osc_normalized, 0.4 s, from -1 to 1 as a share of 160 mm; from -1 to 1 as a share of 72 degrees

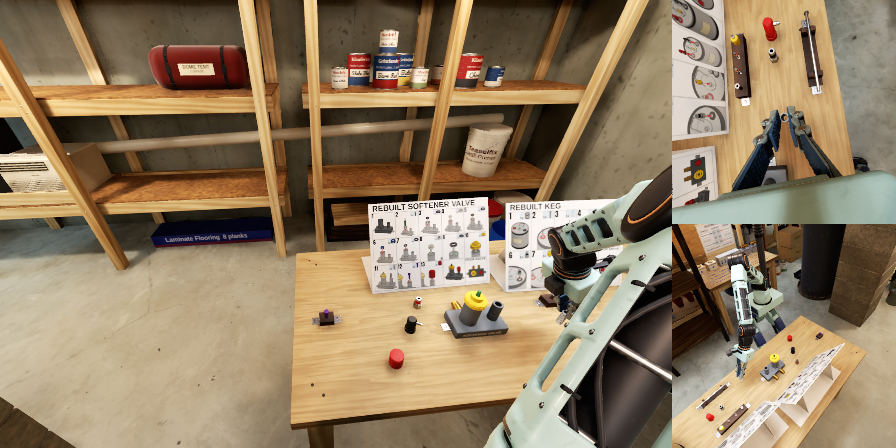R 413 -510 126, 6 -46 -89, -99 -13 0, 15. Base. Camera 8 128 697, 83 -7 -56, -8 -100 0

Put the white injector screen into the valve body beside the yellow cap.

[-0.002, 0.552, 0.148, 0.000, -0.004, 0.064, 1.00, 0.000, 0.000, 0.000]
